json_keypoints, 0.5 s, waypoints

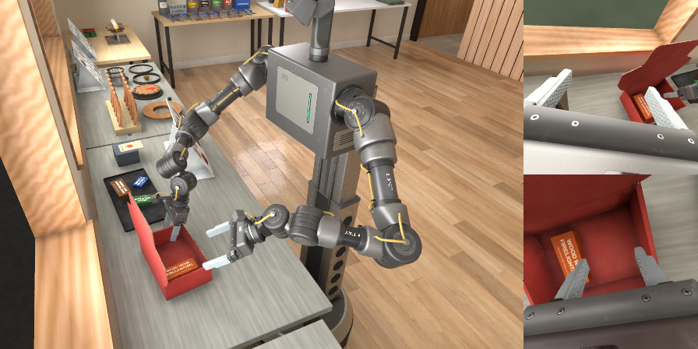R 581 -115 123, 34 -2 -94, -7 -100 0, 69. L 585 250 355, 76 -45 -46, -51 -86 0, 110. Base. Camera 885 946 1125, -45 -68 -57, -84 54 3
{"right": {"points": [539.9, -112.3, 235.7, 584.3, -70.3, 123.2, 577.9, -159.2, 122.8]}, "left": {"points": [493.0, 304.0, 411.2, 551.8, 194.1, 355.5, 617.6, 306.1, 355.4]}, "base": [0.0, 0.0, 0.000]}

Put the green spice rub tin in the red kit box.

{"right": {"points": [538.0, -259.0, 240.3, 586.1, -222.1, 127.6, 570.1, -309.8, 127.3]}, "left": {"points": [492.7, 304.5, 410.9, 551.5, 194.6, 355.3, 617.2, 306.7, 355.1]}, "base": [0.1, 0.0, 0.000]}
